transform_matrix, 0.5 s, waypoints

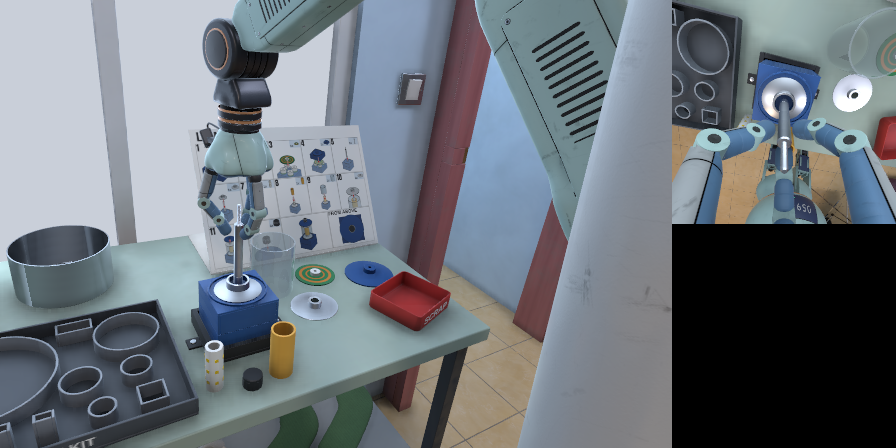R 500 173 203, 0 0 -100, -24 -97 0, 20, tips 0 -18 146, 16 9 147, -15 9 146. Camera -107 358 503, 79 -46 -41, -46 -88 10
matrix: 0.971 -0.239 -0.002 0.500 -0.239 -0.971 -0.001 0.173 -0.002 0.001 -1.000 0.203; gripper: 0.020; thumb: 0.000 -0.018 0.146; index: 0.016 0.009 0.147; middle: -0.015 0.009 0.146

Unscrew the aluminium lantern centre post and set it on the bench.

matrix: 0.546 -0.838 -0.002 0.501 -0.837 -0.546 0.004 0.174 -0.004 0.000 -1.000 0.203; gripper: 0.000; thumb: 0.000 -0.015 0.147; index: 0.011 0.007 0.146; middle: -0.009 0.005 0.146
